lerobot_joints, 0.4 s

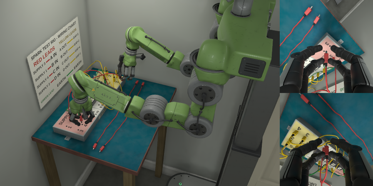R joints -1 -17 81 52 55 -132 -84, 539 -163 133, 19 12 -97, -71 70 -5, 18, tips 18 -17 147, 18 17 147, -18 12 144, -18 -11 144. L joints 5 -1 78 33 52 -125 -97, 591 203 132, 16 -12 -98, 74 67 4, 19, tips 18 17 146, 18 -17 146, -18 -11 145, -18 11 145. Torso joints 746. Base. Camera 20 1010 1092, 26 -72 -64, -93 -36 2
{"right_j1.pos": -0.6, "right_j2.pos": -16.8, "right_j3.pos": 80.5, "right_j4.pos": 51.9, "right_j5.pos": 55.2, "right_j6.pos": -131.7, "right_j7.pos": -84.4, "right_grip.pos": 14, "right_thumb_x.pos": 18.4, "right_thumb_y.pos": -17.2, "right_thumb_z.pos": 146.6, "right_index_x.pos": 18.4, "right_index_y.pos": 17.1, "right_index_z.pos": 146.5, "right_middle_x.pos": -18.4, "right_middle_y.pos": 12.2, "right_middle_z.pos": 144.3, "right_ring_x.pos": -18.4, "right_ring_y.pos": -10.6, "right_ring_z.pos": 143.7, "left_j1.pos": 4.5, "left_j2.pos": -0.7, "left_j3.pos": 77.5, "left_j4.pos": 32.7, "left_j5.pos": 52.0, "left_j6.pos": -125.2, "left_j7.pos": -96.8, "left_grip.pos": 15, "left_thumb_x.pos": 18.5, "left_thumb_y.pos": 17.2, "left_thumb_z.pos": 146.5, "left_index_x.pos": 18.4, "left_index_y.pos": -17.3, "left_index_z.pos": 146.5, "left_middle_x.pos": -18.4, "left_middle_y.pos": -11.4, "left_middle_z.pos": 145.0, "left_ring_x.pos": -18.4, "left_ring_y.pos": 11.4, "left_ring_z.pos": 144.9, "t1.pos": 746.4, "forward.pos": 0.0, "left.pos": 0.0, "turn_left.pos": 0.0}

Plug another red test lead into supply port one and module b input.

{"right_j1.pos": -11.7, "right_j2.pos": -14.7, "right_j3.pos": 75.1, "right_j4.pos": 53.8, "right_j5.pos": 45.1, "right_j6.pos": -115.6, "right_j7.pos": -72.4, "right_grip.pos": 15, "right_thumb_x.pos": 18.4, "right_thumb_y.pos": -17.3, "right_thumb_z.pos": 146.6, "right_index_x.pos": 18.4, "right_index_y.pos": 17.4, "right_index_z.pos": 146.6, "right_middle_x.pos": -18.4, "right_middle_y.pos": -2.4, "right_middle_z.pos": 137.7, "right_ring_x.pos": -18.4, "right_ring_y.pos": 3.7, "right_ring_z.pos": 137.2, "left_j1.pos": 6.7, "left_j2.pos": 3.6, "left_j3.pos": 70.8, "left_j4.pos": 33.1, "left_j5.pos": 51.0, "left_j6.pos": -114.4, "left_j7.pos": -97.2, "left_grip.pos": 15, "left_thumb_x.pos": 18.5, "left_thumb_y.pos": 17.3, "left_thumb_z.pos": 146.5, "left_index_x.pos": 18.4, "left_index_y.pos": -17.0, "left_index_z.pos": 146.4, "left_middle_x.pos": -18.4, "left_middle_y.pos": 3.3, "left_middle_z.pos": 138.3, "left_ring_x.pos": -18.4, "left_ring_y.pos": -3.3, "left_ring_z.pos": 138.2, "t1.pos": 746.3, "forward.pos": 0.0, "left.pos": 0.0, "turn_left.pos": 0.0}
